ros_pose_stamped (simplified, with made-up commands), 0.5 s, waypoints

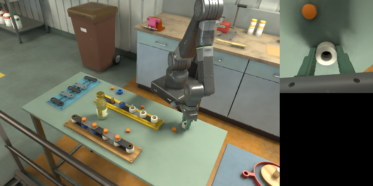R 296 293 875, 0 0 -100, -45 -89 0, 34. Base. Camera 1015 736 1689, -52 -60 -61, -77 64 3
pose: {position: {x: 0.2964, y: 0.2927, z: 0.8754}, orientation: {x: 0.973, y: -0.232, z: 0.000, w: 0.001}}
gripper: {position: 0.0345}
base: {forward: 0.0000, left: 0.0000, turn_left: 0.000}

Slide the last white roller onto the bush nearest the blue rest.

pose: {position: {x: 0.2982, y: 0.2897, z: 0.8991}, orientation: {x: 0.973, y: -0.232, z: 0.000, w: 0.001}}
gripper: {position: 0.0000}
base: {forward: -0.0001, left: 0.0001, turn_left: 0.000}
